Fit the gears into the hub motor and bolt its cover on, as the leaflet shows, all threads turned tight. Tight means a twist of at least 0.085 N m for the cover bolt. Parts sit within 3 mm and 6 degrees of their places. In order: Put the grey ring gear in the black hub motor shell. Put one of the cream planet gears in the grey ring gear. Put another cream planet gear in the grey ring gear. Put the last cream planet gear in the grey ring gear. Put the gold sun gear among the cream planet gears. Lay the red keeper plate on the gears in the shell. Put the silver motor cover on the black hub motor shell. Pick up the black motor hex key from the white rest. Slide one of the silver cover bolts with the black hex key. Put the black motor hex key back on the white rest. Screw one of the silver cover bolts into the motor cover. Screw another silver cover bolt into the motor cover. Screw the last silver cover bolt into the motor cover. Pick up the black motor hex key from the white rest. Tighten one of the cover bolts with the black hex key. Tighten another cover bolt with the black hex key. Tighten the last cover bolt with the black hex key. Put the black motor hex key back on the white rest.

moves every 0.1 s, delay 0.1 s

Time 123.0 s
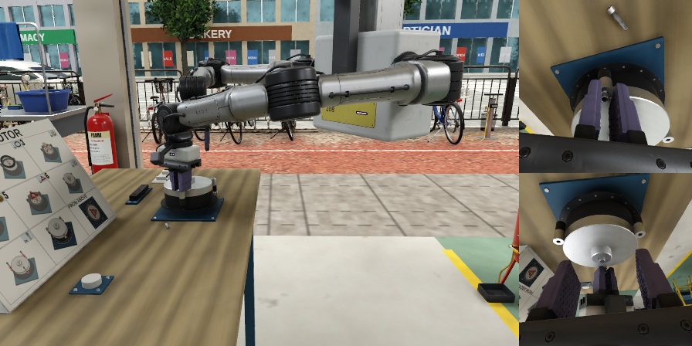C516 R452561526503592461600500507060e456511625 L449578489500600500413500548013e516516445

L509501496e505495490
L511501502
L512501509
L506502512
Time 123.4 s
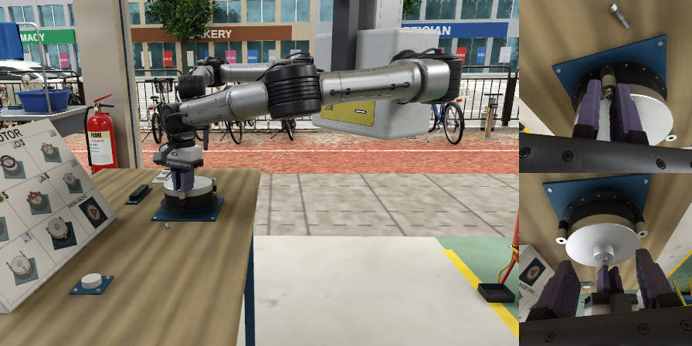C516 R451561527503592461600500507060e456510625 L451578490499600500412499548015e517515443

L496502510
L489501500
L486499489
L484499484
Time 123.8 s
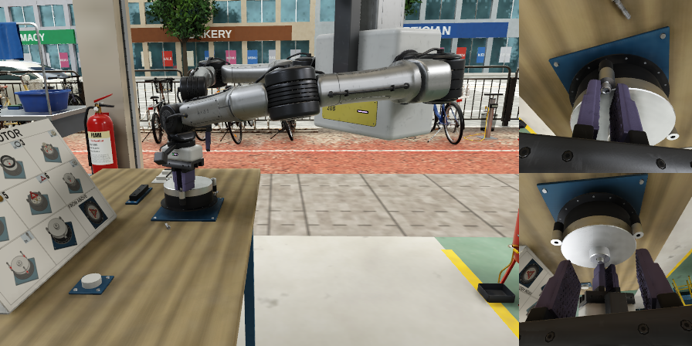C516 R453561526503592461600500508060e456510625 L450579491501600500412501548014e515515447

L485498484
L495498487
L504498491
L511498501e503494490
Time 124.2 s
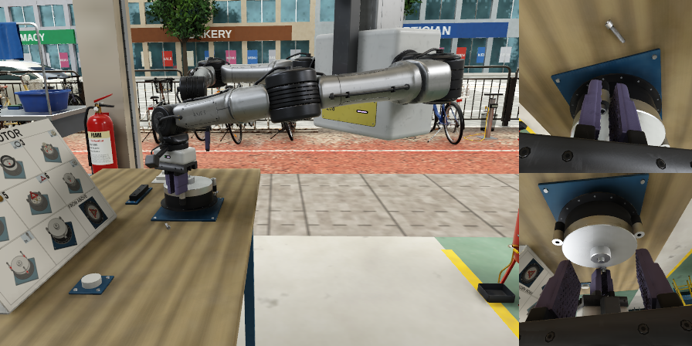C516 R452561526503592461600500507060e456510625 L447579485500600500413500548013e516516445

L514500510
L516501516
L515502516
L506502513
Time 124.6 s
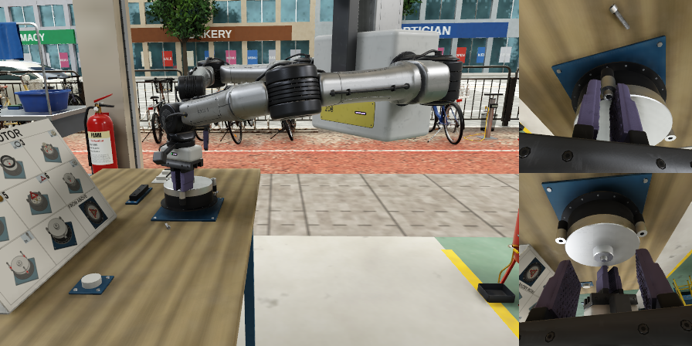C516 R451561527503592461600500507060e456511625 L451578490498600500412498548015e516515443

L496502508
L489501499
L486500490
L484499484
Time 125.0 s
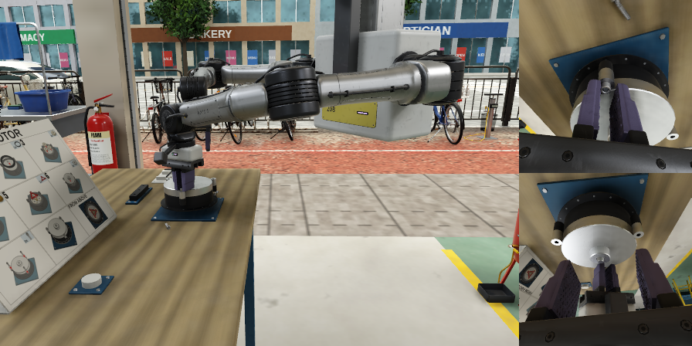C516 R453561526503592461600500508060e456511625 L450579491501600500412501548014e515516446

L485498484
L495498487
L505498492e506493486
L511498502
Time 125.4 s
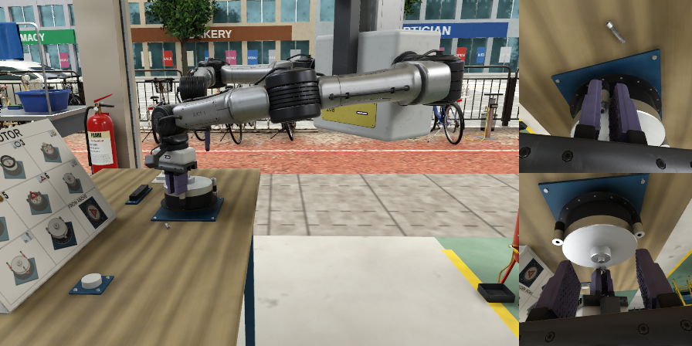C516 R452561526503592461600500507060e456511625 L447579485500600500413500548013e516517445

L514500510
L516501515
L515502515
L506502513
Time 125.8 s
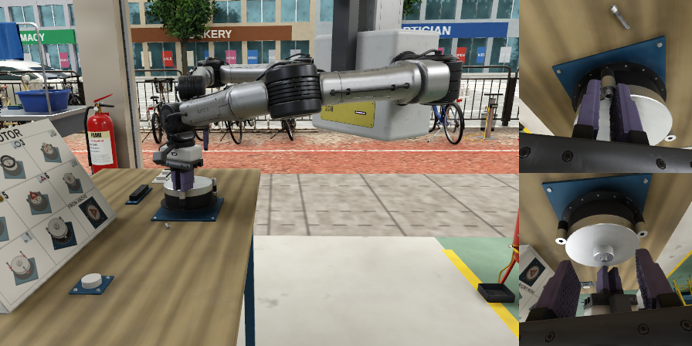C516 R451561527503592461600500507060e456511625 L451578490498600500412499548014e516514443

L496502510
L494501506
hold
hold
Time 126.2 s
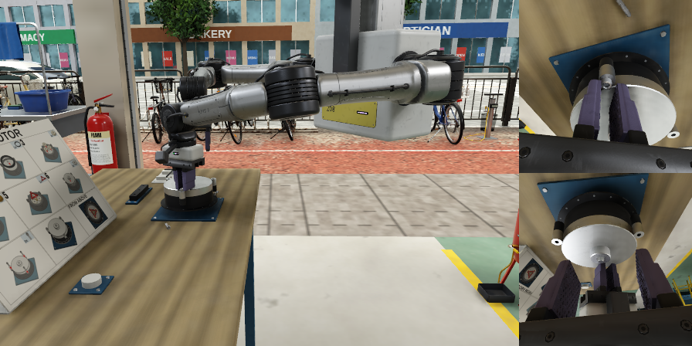C516 R453561526503592461600500508060e456511625 L451579493500600500412501548014e515515446

hold
L492500495
L487500489
L484499484
L485498484
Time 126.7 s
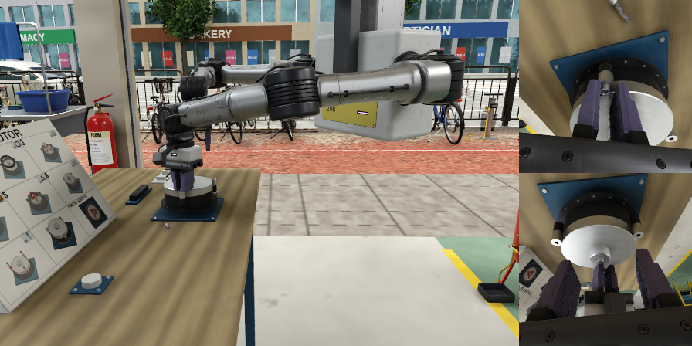C516 R453561526503592461600500508060e456511625 L450579491501600500412501548015e515516447

L494498486
L505498492
L511499501e505492489
L513500510e503494495
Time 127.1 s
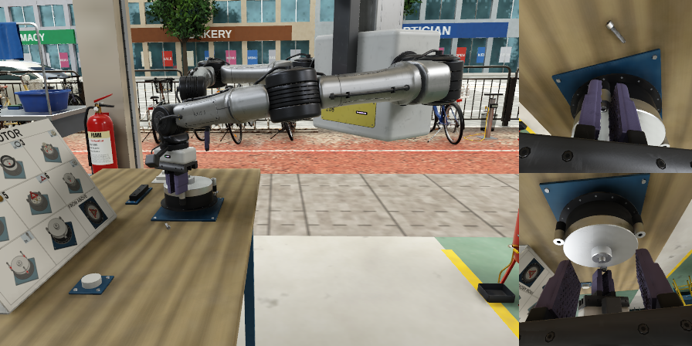C516 R452561526503592461600500507060e456511625 L448579485500600500412500548013e516516443

L516501515e500498499
L515503515e499501501
L505502512e497499508
L496501509e494502514
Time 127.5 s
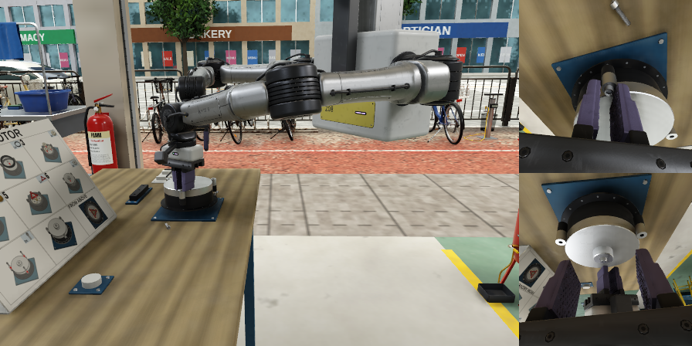C516 R452561527503592461600500507060e456511626 L451578490498600500412498548015e516515443

L489501500e495503512
L487501490
L484498485
L485498483
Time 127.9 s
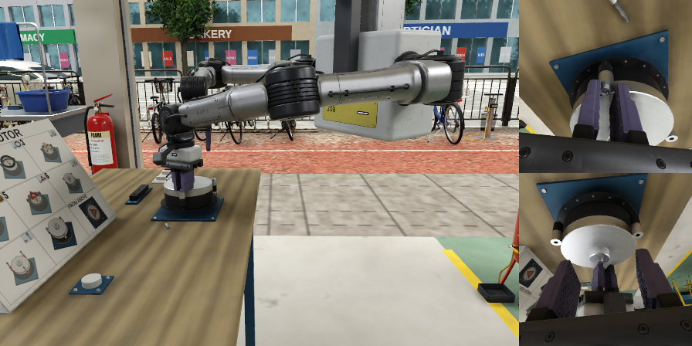C516 R453561526503592461600500508060e456511625 L450579491501600500412501548014e515515447

L494498485
L504498490
L511499500
L514501510
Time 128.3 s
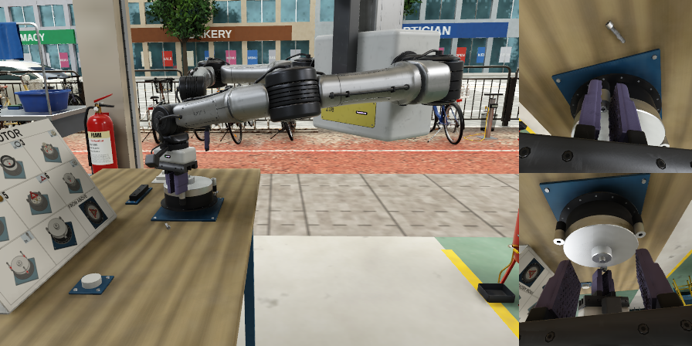C516 R452561526503592461600500507060e456511625 L448578485500600500412500548013e516516444

L516501516
L515502516
L506502513e497497508
L494502506
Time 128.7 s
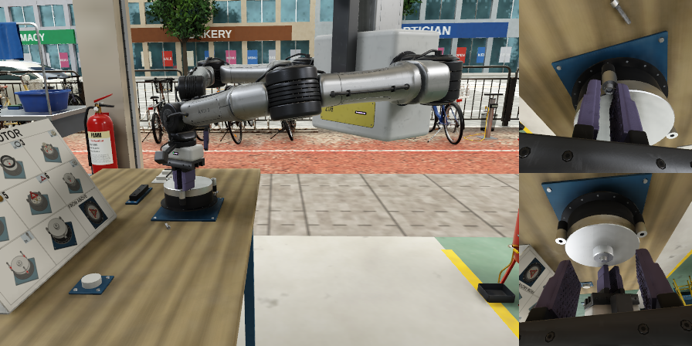C516 R452561527503592461600500507060e456511625 L451578491499600500413498548015e516515443

L488501498
L487500490
L485499485
L485498485
